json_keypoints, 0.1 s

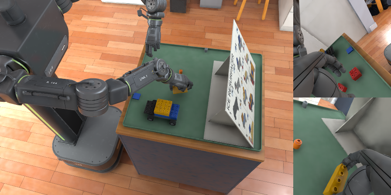R 605 79 54, 0 0 -100, 94 33 0, 58, tips 13 5 104, 20 76 105, 5 76 105, -8 34 48, -18 34 44. L 448 219 120, 0 0 -100, 0 100 0, 44, tips 13 -11 104, 20 -67 105, 5 -68 105, -8 -34 55, -18 -33 50. Base. Camera 691 -512 958, -21 48 -85, 97 24 -10
{"right": {"points": [604.8, 78.5, 173.6, 567.8, 66.0, 53.6, 641.9, 91.8, 53.7], "thumb": [12.9, 4.9, 104.4], "index": [19.7, 75.9, 105.3], "middle": [5.1, 76.0, 105.1], "ring": [-8.3, 34.1, 48.0], "little": [-18.1, 33.5, 43.8]}, "left": {"points": [447.5, 219.3, 240.0, 447.8, 250.6, 119.9, 447.9, 186.9, 120.2], "thumb": [12.6, -11.2, 104.2], "index": [19.5, -67.1, 105.2], "middle": [4.9, -67.9, 104.9], "ring": [-8.4, -33.7, 55.4], "little": [-18.2, -32.7, 50.3]}, "base": [0.0, 0.0, 0.000]}

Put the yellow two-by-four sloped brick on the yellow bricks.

{"right": {"points": [605.3, 78.0, 175.1, 575.0, 67.8, 55.1, 635.2, 89.0, 55.1], "thumb": [13.7, 24.6, 103.1], "index": [18.9, 67.2, 105.3], "middle": [5.1, 65.4, 104.2], "ring": [-8.3, 34.2, 47.6], "little": [-18.1, 34.5, 42.8]}, "left": {"points": [447.5, 219.3, 240.0, 447.9, 250.4, 119.8, 447.9, 187.1, 120.2], "thumb": [12.7, -11.0, 104.2], "index": [19.5, -66.5, 105.4], "middle": [5.0, -68.4, 105.2], "ring": [-7.7, -33.7, 55.5], "little": [-17.9, -33.0, 50.8]}}
